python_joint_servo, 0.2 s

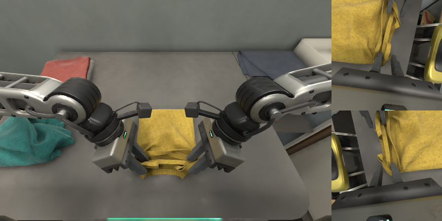R joints 99 49 -115 141 -84 49 -2, 218 -69 819, -23 42 -88, 97 0 -26, 24. L joints 84 49 -99 141 -89 59 1, 217 59 819, -23 -42 -88, -97 0 26, 24. Torso joints 307. Base. Head 0 53. Camera 115 0 1172, 61 0 -80, 0 -100 0
right.servo_j([1.732, 0.847, -2.010, 2.462, -1.465, 0.850, -0.040])
right.gripper.move(0.024)
left.servo_j([1.460, 0.855, -1.727, 2.454, -1.551, 1.030, 0.018])
left.gripper.move(0.024)
torso.move(0.307)
base.move(0.000, 0.000, 0.000)
head.move(-0.001, 0.919)

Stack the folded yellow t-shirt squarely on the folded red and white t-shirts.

right.servo_j([1.719, 0.855, -2.001, 2.470, -1.404, 0.860, -0.055])
left.servo_j([1.449, 0.861, -1.720, 2.459, -1.493, 1.035, 0.012])
head.move(0.001, 0.919)
